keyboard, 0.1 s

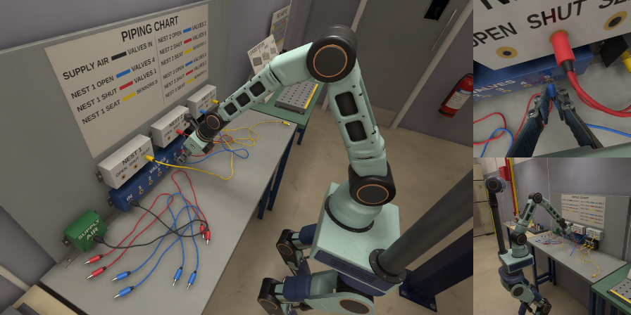R -156 635 674, -48 85 22, 42 0 91, 13. Base. Camera 696, 5 67 74, 100 -8 0

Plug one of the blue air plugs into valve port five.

> a4 w2 x13
